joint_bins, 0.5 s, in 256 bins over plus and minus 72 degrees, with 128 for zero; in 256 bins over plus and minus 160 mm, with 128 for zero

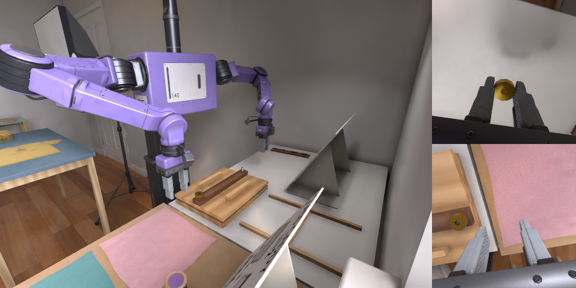R joints 103 62 50 129 -83 -77 -97, 364 -226 901, 0 -1 -100, 11 -99 1, 46. L joints 118 94 28 138 -95 -82 85, 294 319 877, 0 1 -100, -19 98 1, 29. Torso joints 828. Base. Camera 873 -507 1239, -71 63 -32, 67 74 -3

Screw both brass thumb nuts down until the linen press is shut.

123 106 134 123 130 130 76 124 120 64 148 128 141 147 173 3 123 128 128 128
